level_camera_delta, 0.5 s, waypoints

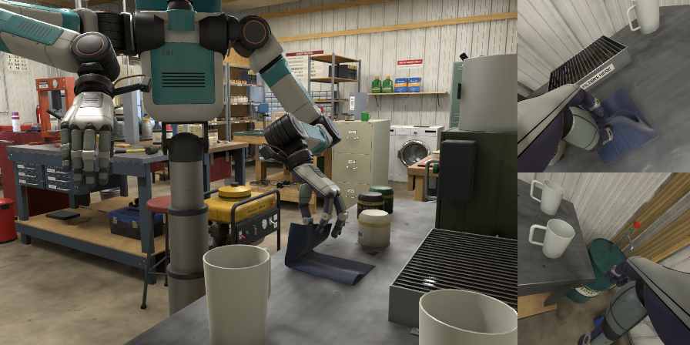R -255 109 666, 0 100 0, 21 0 -98, 93, tips 15 -10 122, 21 103 119, 4 105 123, -13 105 119, -28 101 98. L 116 256 829, -11 99 -9, -83 -4 55, 14, tips 17 -44 120, 22 -59 120, 4 -86 123, -13 -87 119, -28 -88 105. Camera 331, 0 16 99, 100 1 0

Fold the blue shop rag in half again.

R501500500 L550520465510501516486t502492497i500506498m500501500r500501500l500501500
